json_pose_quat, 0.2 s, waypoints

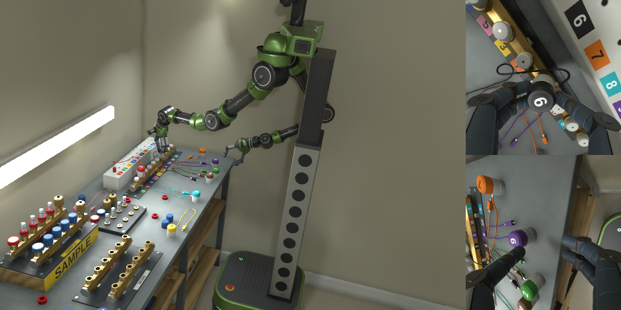R 300 -198 64, 57 0 -82, -81 -17 -56, 50, tips 0 -34 145, 12 33 147, -12 33 147. L 664 -66 100, -5 3 -100, 76 -64 -5, 28, tips 0 22 143, 12 -24 146, -12 -24 146. Base. Camera -162 2007 1119, 18 -89 -41, -96 -24 10
{"right": {"position": [0.300, -0.198, 0.064], "rotation": [0.194, -0.731, 0.613, -0.228], "gripper": 0.050, "thumb": [0.000, -0.034, 0.145], "index": [0.012, 0.033, 0.147], "middle": [-0.012, 0.033, 0.147]}, "left": {"position": [0.664, -0.066, 0.100], "rotation": [0.022, -0.907, -0.421, 0.016], "gripper": 0.028, "thumb": [0.000, 0.022, 0.143], "index": [0.012, -0.024, 0.146], "middle": [-0.012, -0.024, 0.146]}, "base": [0.000, 0.000, 0.000]}

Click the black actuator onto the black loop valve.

{"right": {"position": [0.300, -0.197, 0.064], "thumb": [0.000, -0.033, 0.145]}, "left": {"position": [0.664, -0.067, 0.100], "gripper": 0.030, "thumb": [0.000, 0.023, 0.143], "index": [0.012, -0.026, 0.146], "middle": [-0.012, -0.026, 0.146]}}
